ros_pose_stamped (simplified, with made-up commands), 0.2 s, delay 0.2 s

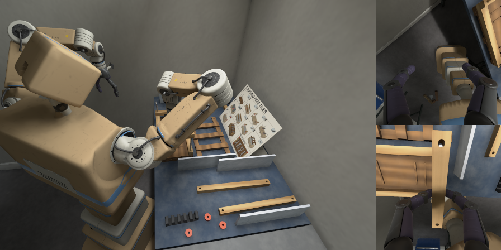R 307 -242 196, -1 0 -100, -86 -52 1, 19, tips 0 -17 145, 0 18 146. L 384 203 292, 0 0 -100, 0 -100 0, 100, tips 0 59 146, 0 -58 147. Base. Camera -233 -518 821, 69 26 -68, 37 -93 2
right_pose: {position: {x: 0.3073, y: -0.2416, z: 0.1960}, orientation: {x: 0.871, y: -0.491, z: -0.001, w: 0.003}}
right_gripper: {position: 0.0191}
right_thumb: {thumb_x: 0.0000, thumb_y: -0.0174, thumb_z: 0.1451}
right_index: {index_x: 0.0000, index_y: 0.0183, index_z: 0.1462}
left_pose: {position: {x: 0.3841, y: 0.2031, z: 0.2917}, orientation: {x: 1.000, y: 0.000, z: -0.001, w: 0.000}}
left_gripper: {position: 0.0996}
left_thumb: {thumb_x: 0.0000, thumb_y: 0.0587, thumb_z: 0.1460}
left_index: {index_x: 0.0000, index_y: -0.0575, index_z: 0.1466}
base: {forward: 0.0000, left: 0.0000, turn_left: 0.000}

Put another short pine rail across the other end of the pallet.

right_pose: {position: {x: 0.3074, y: -0.2414, z: 0.1862}, orientation: {x: 0.871, y: -0.491, z: -0.001, w: 0.004}}
right_gripper: {position: 0.0046}
right_thumb: {thumb_x: 0.0000, thumb_y: 0.0078, thumb_z: 0.1325}
right_index: {index_x: 0.0000, index_y: -0.0198, index_z: 0.1242}
left_pose: {position: {x: 0.3840, y: 0.2031, z: 0.2918}, orientation: {x: 1.000, y: 0.000, z: -0.001, w: 0.000}}
left_gripper: {position: 0.0997}
left_thumb: {thumb_x: 0.0000, thumb_y: 0.0588, thumb_z: 0.1460}
left_index: {index_x: 0.0000, index_y: -0.0579, index_z: 0.1465}
